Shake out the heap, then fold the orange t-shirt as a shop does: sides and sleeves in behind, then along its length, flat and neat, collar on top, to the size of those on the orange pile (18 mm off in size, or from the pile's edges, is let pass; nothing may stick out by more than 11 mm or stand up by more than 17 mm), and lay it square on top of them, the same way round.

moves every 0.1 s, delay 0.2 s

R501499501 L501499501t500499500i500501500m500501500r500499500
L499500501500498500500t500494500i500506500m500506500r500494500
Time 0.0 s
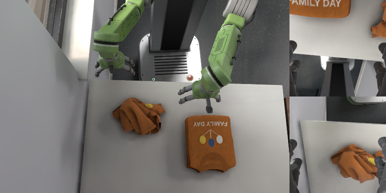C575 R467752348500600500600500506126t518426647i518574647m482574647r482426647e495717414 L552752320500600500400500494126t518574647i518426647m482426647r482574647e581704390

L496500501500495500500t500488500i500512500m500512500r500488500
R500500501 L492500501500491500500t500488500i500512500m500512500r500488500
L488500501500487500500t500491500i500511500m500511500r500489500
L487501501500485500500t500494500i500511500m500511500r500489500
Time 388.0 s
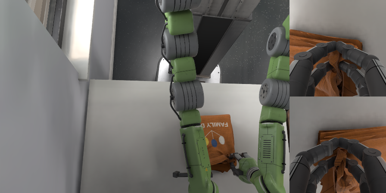C575 R549780256505594533495467594000t519497647i518506648m482508649r482492648e533708311 L593780259491594533504533406000t519502647i518493648m482489649r482507647e611716315

R500500498498500500500t500486500i500513499m500511498r500488499 L500500497497500500500t500516500i500487499m500491498r500512499
R500499498497500500500t500485501i500514501m500513499r500487500 L500500497497500500500t500515501m500490499r500514500
R500498498497500500500m500513500r500487500 L500499498497500500500m500490500r500513500
R500498498497500500500m500506500r500495500 L500499499497500499500r500506500
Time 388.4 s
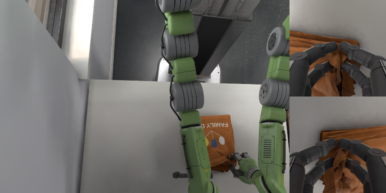C575 R549780255506595532496469595007t519488646i518511645m482513646r482487646e533708310 L594780258491595530504531405008t519513646i518488645m482485646r482513646e612717315

R499498499497500500500m500501500r500499500 L500498498497500499500m500499500r500501500
R499498498497500500500 L500498497498500500500m500501500r500498500
R500498497 L500497497498500500500
R500498496498500500500m500499500r500501500 L500497496497500500500
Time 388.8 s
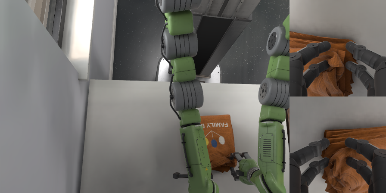C575 R549780253506596528496473596024t519480647i518519647m482522646r482479646e533710312 L594780256492596527504527404023t519520647i518481646m482478647r482522646e612718316

R500497496497500500500 L500497495497500500500
R500496496497500500500 L500497495497500500500
R500496496497500500500 L500497496
R500497496 L500498497498500500500
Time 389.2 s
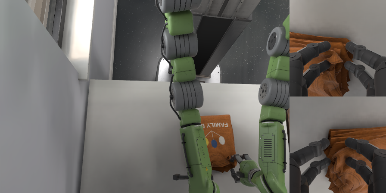C575 R549779251506597524496476597024t519480647i518520647m482521646r482480646e533710312 L594779254492597523504524403023t519520647i518481646m482479647r482520646e612718316

R500498498498500500500 L500498498497500500500
hold
hold
hold
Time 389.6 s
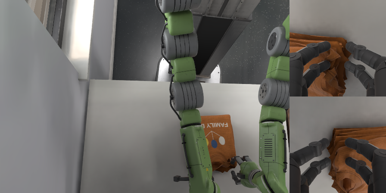C575 R549778249506597522496479598024t519480647i518520647m482520646r482480646e533710312 L594778252492598520504520402023t519520647i518481646m482479647r482520646e612718316

R499499501 L500499501
hold
hold
hold
R500499502
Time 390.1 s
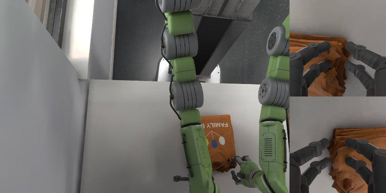C575 R549778249506598521496479598024t519480647i518520647m482520646r482480646e533710312 L594778252492598520504520402023t519520647i518481646m482479647r482520646e612718316

hold
R500499501499500500500 L499499500
R500498499498500500500 L499499498499500500500
R500497496497500499500 L500498496498500500500
R500496494496500499500 L500498494497500500500
R499495493496500500500 L500498493496500499500
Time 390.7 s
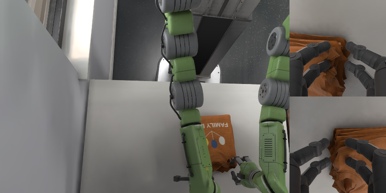C575 R549778248506598520496480598024t519480647i518520647m482520646r482480646e533710312 L594778252492598520504520402023t519520647i518481646m482479647r482520646e612718316

R499495494496499500500 L500497493496500499500
R500494494495499500500 L500496493495500500500
R500495494495500500500 L501495493495500500500
R500494493494500500500 L501495493495500500500
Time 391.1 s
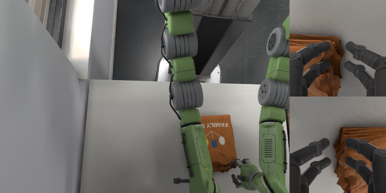C575 R549776245506599515496485599024t519480647i518520647m482520646r482480646e533710312 L594778248493599515504515401023t519520647i518481646m482480646r482520646e611718316

R499493493494500500500 L501493493494500500500
R499493494495500499500 L501493495494500500500
R498493497496500499500 L501492496495500500500
R498493498496500500500 L501492498496500500500
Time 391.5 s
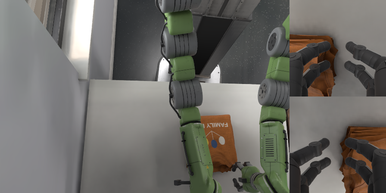C575 R550774241507600507495493600024t519480647i518520647m482520646r482480646e533712314 L594776245493599508504508400023t519520647i518481646m482480646r482520646e612719316

R498493498496500500500 L501491498496500500500
R499493499496500500500 L502492499497500499500
R499492499497500500500 L502491499497500499500
R499491500497500500500 L501490500497500500500
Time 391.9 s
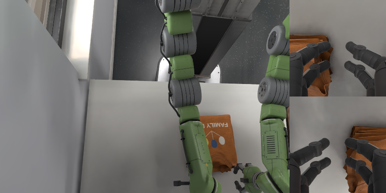C575 R549772240507600502495499600024t519480647i518520647m482520646r482480646e532713315 L595773243493600501504502400023t519520647i518481646m482480646r482520646e612720318

R498491500497500500500 L501490500497500500500
R498491500497500500500 L501490500497500500500
R498491500497500500500 L501489500497500500500
R498492501497500500500 L501490501497500500500
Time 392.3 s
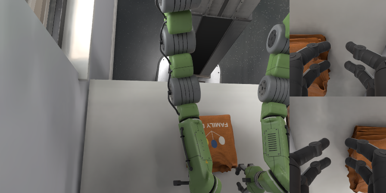C575 R549768239507600497495503600024t519480647i518520647m482520646r482480646e532714317 L596769242493600497504497400023t519520647i518481646m482480646r482520646e612720319

R498493501 L502492501
R499496502499500500500 L501495501499500500500
hold
hold
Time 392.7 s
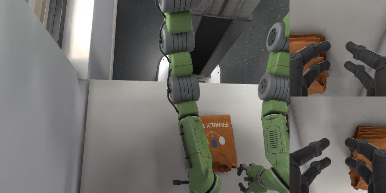C575 R548765238508599493495507600024t519480647i518520647m482520646r482480646e531715318 L596765242493600493504494400023t519520647i518481646m482480646r482520646e613719321

L500499501
hold
Rt500497500i500504500m500503500r500497500 L500499502t500503499i500496500m500497500r500503500
R499498503t500491500i500510500m500509500r500491500 L500498504t500509499i500491500m500492500r500509500
R498498505t500486500i500515500m500514500r500486500 L501498505t500514500i500486500m500486500r500514500
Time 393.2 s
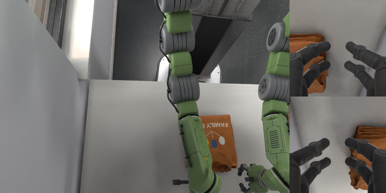C575 R548765238508599493495507600024t519480647i518520647m482520646r482480646e531715319 L596765242493600493504493400023t519520647i518480646m482480646r482520646e613719321

R496497508t500483500i500518500m500518500r500482500 L502497507t500517500i500483500m500483500r500517500
R495497510500500499500t500482500i500519500m500519500r500481500 L502497509t500518500i500481500m500481500r500519500
R495497510t500482500i500519500m500519500r500481500 L502496510499500500500t500518500i500481500m500481500r500519500
R495497510t500482500i500519500m500519500r500481500 L502497511t500518500i500480500m500481500r500519500
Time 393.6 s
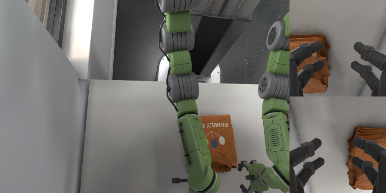C575 R547764241508599493495508600061t519461647i518538647m482538646r482462647e530716321 L597764244493600493505493400059t519538647i518463647m482463647r482537646e613720323

R495497510t500483500i500519500m500519500r500481500 L502497510t500518500i500481500m500481500r500519500
R495497509500500499500t500482500i500519500m500519500r500481500 L503497510t500517500i500481500m500481500r500519500
R496497509t500481500i500519500m500519500r500482500 L503497510500500501500t500518500i500481500m500481500r500518500
R495497510t500488500i500513499r500487499 L502496509t500511500m500486499r500514499
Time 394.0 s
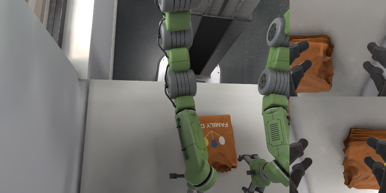C575 R545763244509599493495508600100t519442647i518558647m482558647r482442647e529717323 L598763247493599492505492400099t519558647i518443647m482443647r482557647e614721326

R495496510 L502497510
R495497510499500500500t499498500 L502496510t500504500r500503500
R496496509499500499500r500499500 L502497510499499500500t500502500
R496497510 L503497510
